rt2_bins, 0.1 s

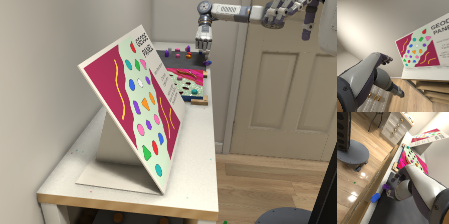R 175 -656 905, 2 3 -100, 46 89 4, 14, tips 15 26 124, 16 67 125, 6 44 74, -10 41 66, -21 39 59. L 381 22 1162, 34 0 -94, -94 -2 -34, 96, tips 15 12 123, 21 -106 124, 4 -106 125, -13 -107 122, -28 -104 102. Base. Camera 832 470 1257, -34 -82 -45, -93 37 2

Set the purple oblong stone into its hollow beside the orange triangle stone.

0 128 128 128 128 128 128 216 128 128 128 128 128 128 128 128 128 128 128 128 128 128 128 128 128 128 128 128 128 0 128 128 128 128 128 128 128 128 128 128 128 128 128 128 128 128 128 128
